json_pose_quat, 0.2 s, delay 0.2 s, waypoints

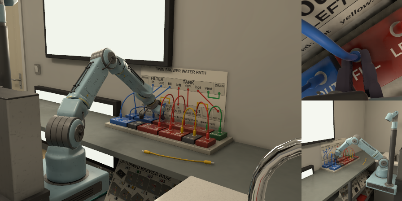R 746 28 64, 56 -25 -79, -42 -91 -1, 12. Base. Camera -575 -856 474, 79 58 -19, 59 -81 2
{"arm": {"position": [0.746, 0.028, 0.064], "rotation": [0.066, 0.924, -0.203, 0.318], "gripper": 0.012}, "base": [0.000, 0.000, 0.000]}

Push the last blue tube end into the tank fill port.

{"arm": {"rotation": [0.066, 0.925, -0.202, 0.314], "gripper": 0.030}}
